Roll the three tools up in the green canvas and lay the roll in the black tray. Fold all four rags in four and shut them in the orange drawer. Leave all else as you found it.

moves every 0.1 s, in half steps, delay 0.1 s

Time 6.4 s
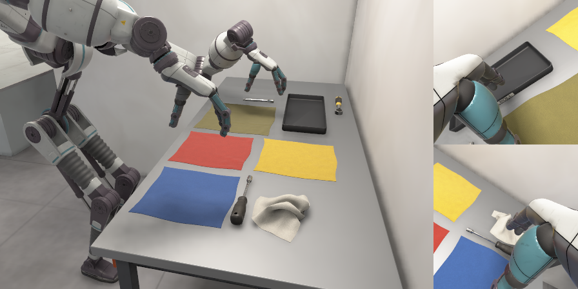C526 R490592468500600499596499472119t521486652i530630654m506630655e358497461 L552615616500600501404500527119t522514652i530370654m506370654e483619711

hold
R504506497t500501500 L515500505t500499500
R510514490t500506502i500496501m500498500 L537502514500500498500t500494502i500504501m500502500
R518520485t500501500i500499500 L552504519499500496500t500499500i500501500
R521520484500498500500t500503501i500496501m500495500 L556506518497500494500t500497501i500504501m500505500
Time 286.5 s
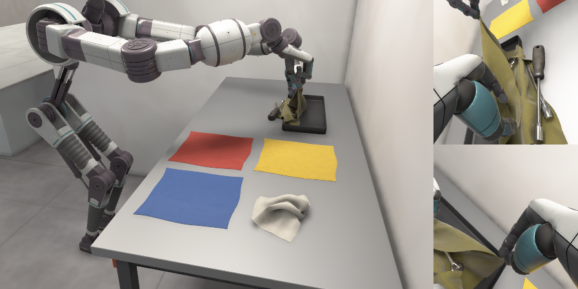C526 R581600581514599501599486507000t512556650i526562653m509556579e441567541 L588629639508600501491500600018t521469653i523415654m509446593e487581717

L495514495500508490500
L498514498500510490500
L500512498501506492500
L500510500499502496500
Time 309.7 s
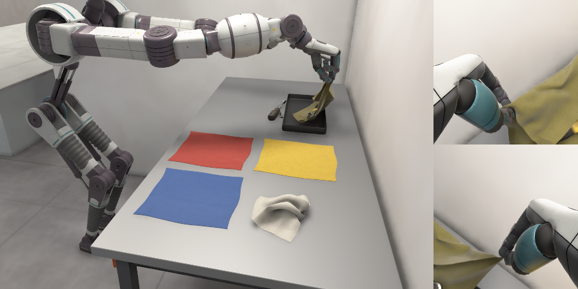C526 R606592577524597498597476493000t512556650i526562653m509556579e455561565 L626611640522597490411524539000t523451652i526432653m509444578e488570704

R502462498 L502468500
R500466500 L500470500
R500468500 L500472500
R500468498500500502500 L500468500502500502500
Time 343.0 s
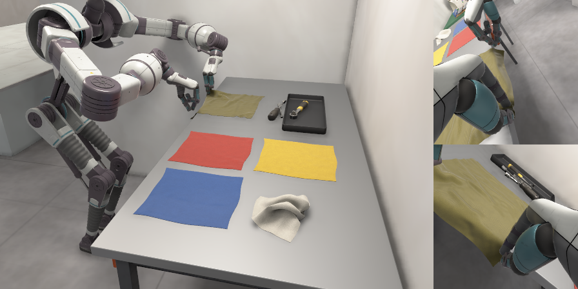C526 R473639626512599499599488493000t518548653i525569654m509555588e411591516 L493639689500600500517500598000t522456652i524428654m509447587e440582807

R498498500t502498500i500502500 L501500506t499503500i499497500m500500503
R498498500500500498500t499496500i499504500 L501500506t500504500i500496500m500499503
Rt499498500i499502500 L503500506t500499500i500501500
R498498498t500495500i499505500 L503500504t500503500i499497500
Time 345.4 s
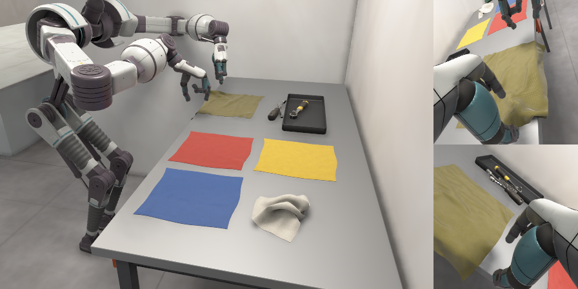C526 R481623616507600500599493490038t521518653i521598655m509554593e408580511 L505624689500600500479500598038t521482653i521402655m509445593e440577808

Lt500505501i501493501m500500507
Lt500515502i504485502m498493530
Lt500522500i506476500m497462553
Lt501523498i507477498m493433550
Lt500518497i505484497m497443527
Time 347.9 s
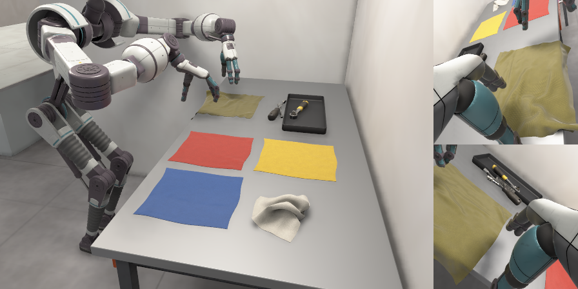C526 R484623613506600500599494489118t521488653i529627654m506627654e407580510 L518620683499600500466500594112t521508654i530377656m506373655e448579802

R513494483t500502501i501500500m500499500 L559482469500482498500t500498500i500502500m500504500e538498463
R515494483t500503500i500497500m500497500 L559482467500482498500t500497500i500503500m500504500e539494460
R513496483500500502500t500504501i500497501m500498500 L557484465500482498500i500502498m500504500
R513496481t500499500i500501500m500499500 L557486467500482498500t500498500i500501498m500504500
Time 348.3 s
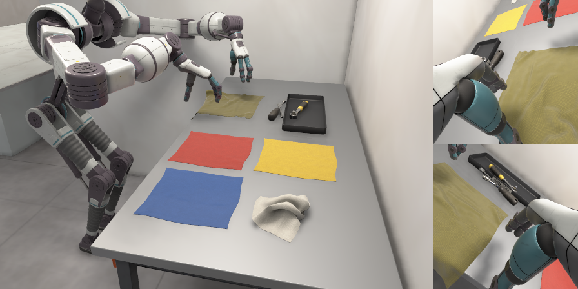C526 R487621610506600500599494489112t521492653i530623655m506624654e405579509 L530616676499600500454500589106t521506654i529382657m506377655e456579793

R511496484t500501499i500498499m500497500 L555488468500482498500t500498500i500503498m500504500
R513496483t500500499i500498499m500495500e493488495 L553488468502482498500t500506499i500499499m500505500
R513496483t500503499i500497499m500495500 L551490468502482498500i500502500m500505500
R513496481500502502500t500502500i500499500m500499500 L551492468500482498500i500504500m500505500
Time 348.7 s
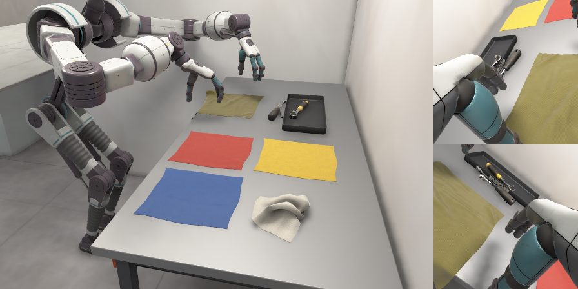C526 R490621606505600500599495489106t522495653i530621655m506620654e404577508 L541613670499600500443499582104t521507654i529383655m506382655e464580784

R511496484t500513501i500491501m500496500 L551494468500482498500m500505500
R513494483t500503500i500497500m500497500 L549496469500482498500i500504500m500505500
R513494483i500501500m500499500 L547496469500482498500i500504500m500505500
R513494483t500506500i500496500m500497500 L545498469500482498500m500505500e525492459
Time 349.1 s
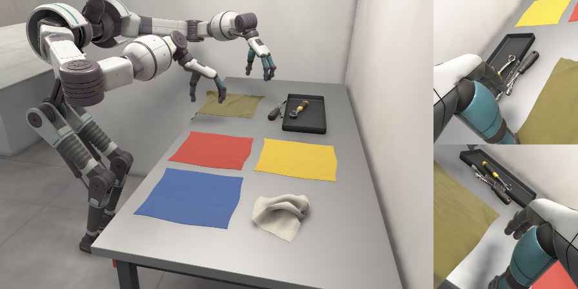C526 R492620602504600500599496488094t522502654i530616655m506617654e403576507 L552612663499600499433500574101t521510653i529389655m506389655e470580775

R513496483500500500500t500502500i500498500 L545498469502486498500i501504500m500504500
R513496483500500502500t500502500i500497500m500496500 L543500470502490498500t500491502i500503500m500502500
R513496483t500501500m500499500 L543504470500492498500t500499500i500499500
R513494483t500508500i500496500m500498500 L543502470500492498500t500497500i500502500m500503500
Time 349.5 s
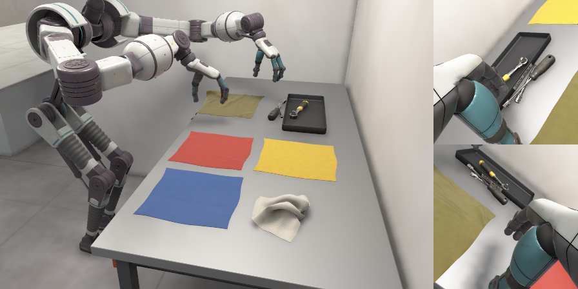C526 R495619599503600500599497489089t522504654i530614655m506614654e401575506 L561612657499600500426500568092t521506654i530393655m506393655e475578766

R513494483500502500500t500501500i500499500m500498500 L541504470500492500500t500497499i500504500
R513494483t500501500i500497500m500496500 L541504470500492498500t500492500i500504500m500504500
R511496484t500501500i500499500m500499500 L541506470500492498500t500491500i500504500
R511496484500500502500t500509500i500495500m500498500 L539508470500492498500t500490500i500503500m500503500
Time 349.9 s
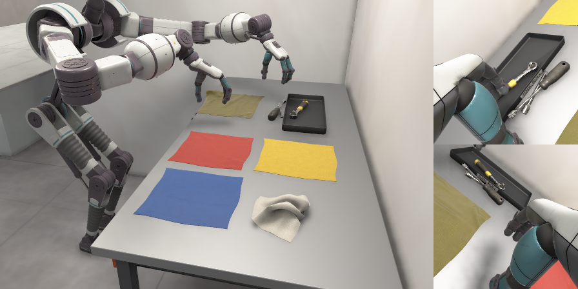C526 R498618595503600500599497488083t522507654i530611655m506611654e401575506 L570613651500600500422500563083t522500654i530396655m506396655e480579756

R513496481t500500499i500499500m500498500 L537510471500492498500t500490500i500503500e516496456
R515496481t500500499i500497500m500495500 L538510473502492498500t500490500i500503500m500503500e516490456
R513496483t499500500i500500499m500499500 L537510471500492498500t500499500i500501500m500501500
R511496484t500509500i500495500m500498500 L537512469500492498500t500493499i500508499m500505499
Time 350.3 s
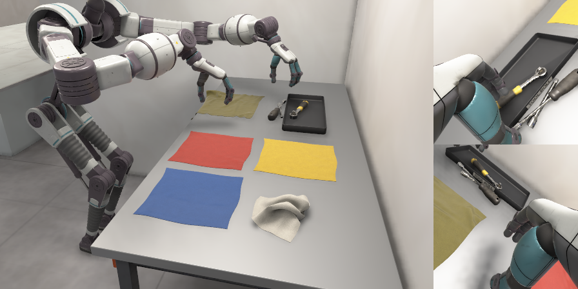C526 R500617592502600500599498488077t522510653i530608655m506607654e400574505 L578615645499600500419500559068t522488654i530400655m506399655e483578746

R511496484500502500500t500502500i500499500m500498500 L535516471500492498500t500500499i500502500m500503500
R513496483500502502500t500501500i500496500m500495500 L533514472500492498500t500496500i500502500m500503500
R513494483t500499500i500496500m500495500e500490498 L534516473500492500500t500495500
R513494483t500507500m500499500e497486496 L534518473500492500500i500504500m500501500
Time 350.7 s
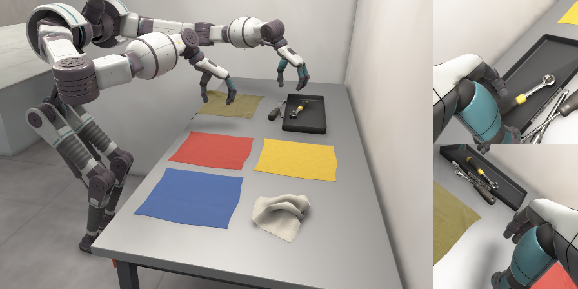C526 R503616588501600500599499487070t521514653i530604655m506604654e399574505 L586618639500600499416500554062t522485653i530403655m506403655e485578736

R513496483t500499500i500499500m500499500e498492498 L531520472502492498500t500499500i500501500
R513496483t500502500i500497500m500497500 L529518470502492498500t500499500i500502500m500503500
R513496483t500503500i500497500m500498500 L527522471500494498500m500501500
R513496481500502502500t501513499i500492499m500496499 L528524473500494498500t500491499i500506499m500503499
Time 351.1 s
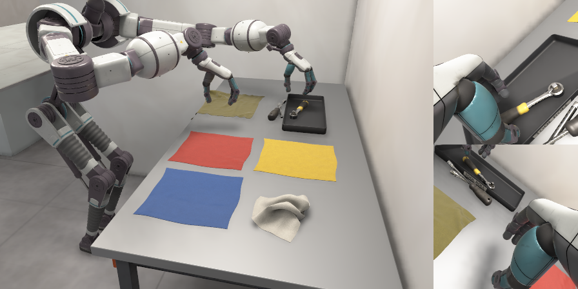C526 R505615585501600500599499487064t521516653i529601655m506601654e399572505 L592622633499600500413499549056t522482653i529405655m506405655e487578725

R508496488t500501500i500498500m500498500 L519516482500494498500t500499500i500501500m500501500
R504498497500500500500t500497500m500498500 L509506492t500498500m500501500
hold
hold
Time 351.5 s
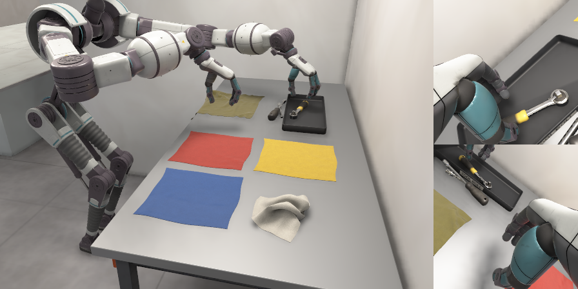C526 R507614583500600500599500487058t521520653i529598655m506599654e399572505 L596625630500600500411500547051t522478653i529407655m506406654e488578718

hold
hold
hold
L500502502
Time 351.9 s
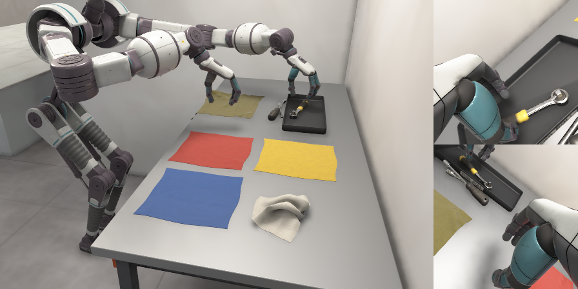C526 R507614583500600500599500487059t521518653i529598655m506599654e399572505 L595624630500600500412500547051t522478653i529407655m506406654e488579719

hold
L500500502
hold
R500502500
L500504500
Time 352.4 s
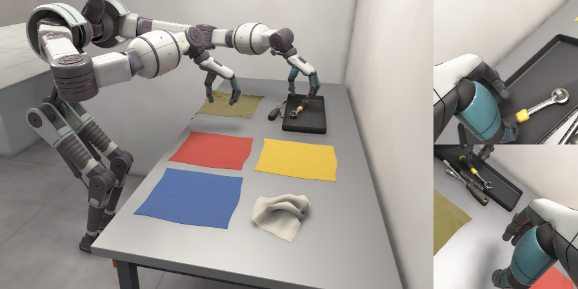C526 R507614583500600500599500487059t521518653i529598655m506599654e399572505 L596625630500600499412500547051t522478653i529407655m506406654e488579719

L500516498
L500528498i500501500
L500534498t500496500i500503500m500501500
L500532498t500501500i500501500m499500500
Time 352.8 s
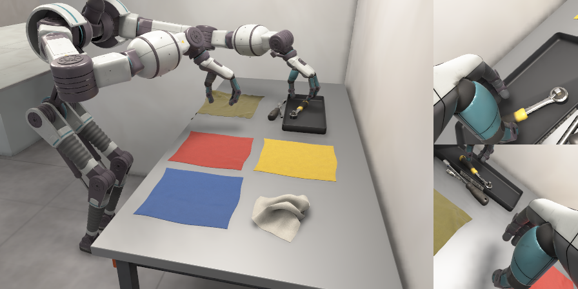C526 R507615583500600500599500487059t521518653i529598655m506599654e399572505 L595627630500600500412500547051t522478653i529407655m506406654e487580718

L499528496t500497500i500502500m500501500e500506498
L499526496t500501500i500499500
L500524498
L500524498t499500500m500501500
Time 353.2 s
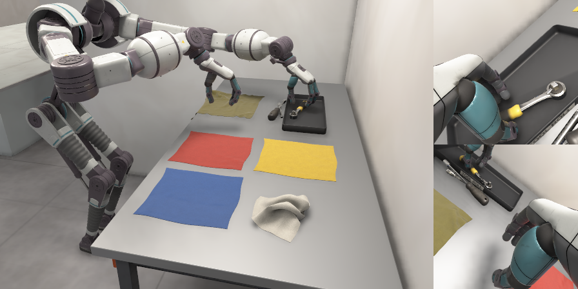C526 R507615583500600500599500487059t521518653i529598655m506599654e399572505 L595634629500600500412500547047t522476653i529409655m506407654e487582718

L502522498
L500518498t500499500
L500514498
L500510500i500501500
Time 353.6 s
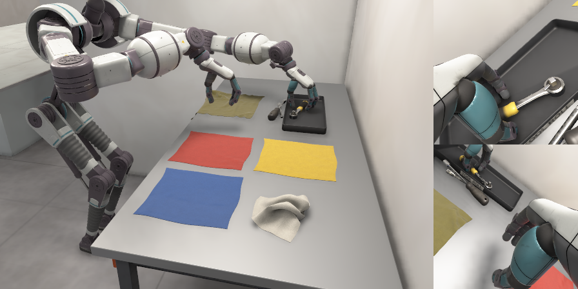C526 R507615583500600500599500487059t521518653i529598655m506599654e399572505 L595638629500600500412500547048t521476653i529408655m506408654e487585717

L500508500m500501500
hold
Lt500498500i500503500m500502500
Lt500496500m500501500
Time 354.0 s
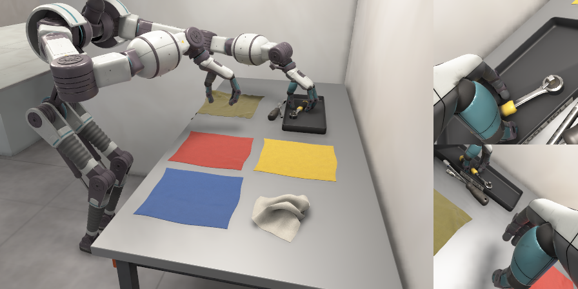C526 R507615583500600500599500487059t521518653i529598655m506599654e399572505 L595639629500600500412500547046t521475653i529409655m506409654e486585717

Lt501487498i500508498m500503499
Lt502478495i500513497m500507498
Lt503471492i500518495m500510497
Lt502480494i500513497m500509498
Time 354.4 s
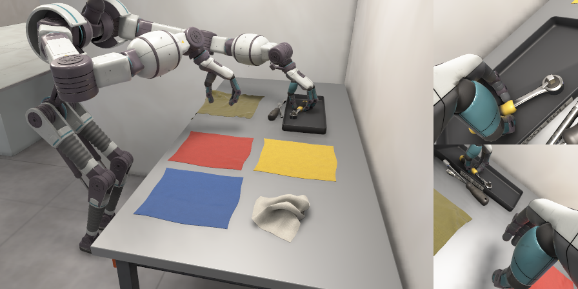C526 R507615583500600500599500487059t521518653i529598655m506599654e399572505 L595640629500600500412500547022t523460650i529420652m506414653e486585717

Lt501490498i500509499m500505500
Lt500497500i500505500m500502501
Lt500501501i500503500m500500501
Lt500503501i500501500m500499501
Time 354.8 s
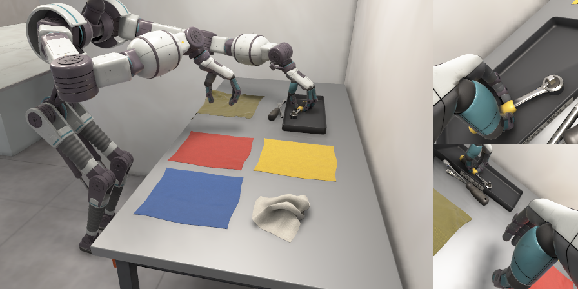C526 R507615583500600500599500486059t521518653i529598655m506599654e399572505 L595640629500600499412500547020t522459651i530420654m506417653e486585717

Lt500498500i500503499m500501500
Lt501492498i500506498m500502499
Lt501483495i500511497m500506498
Lt502476491i500516495m500508497
Li500516494
Lt503474490i499520493m501511497
